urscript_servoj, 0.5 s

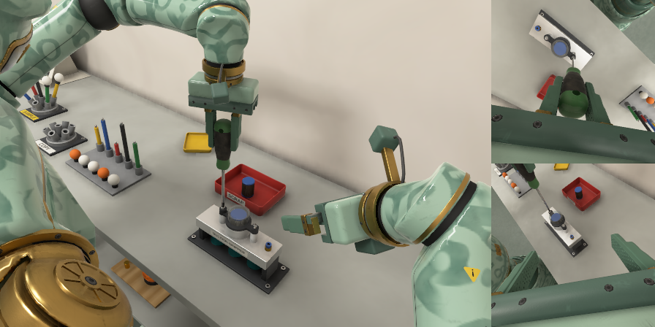R joints 51 75 -20 119 -89 88 -57, 431 -260 269, 25 71 -66, 94 -33 0, 110. L joints 127 8 -95 89 -98 109 -101, 430 -23 277, 1 0 -100, -57 82 -1, 32. Torso joints 299. Base. Camera 80 -455 614, 57 60 -57, 75 -66 5
servoj([0.8905, 1.3099, -0.3413, 2.0789, -1.5503, 1.5360, -0.9870]) # right
rq_move(1) # right
servoj([2.2104, 0.1416, -1.6553, 1.5571, -1.7088, 1.9029, -1.7575]) # left
rq_move(182) # left
set_torso([0.299])
set_base([0.000, 0.000, 0.0000])

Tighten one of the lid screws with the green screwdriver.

servoj([0.8891, 1.3123, -0.3390, 2.0811, -1.5481, 1.5348, -0.9860]) # right
rq_move(0) # right
servoj([2.2193, 0.1374, -1.6507, 1.5432, -1.7031, 1.9213, -2.1887]) # left
rq_move(205) # left
set_base([0.000, 0.000, -0.0001])
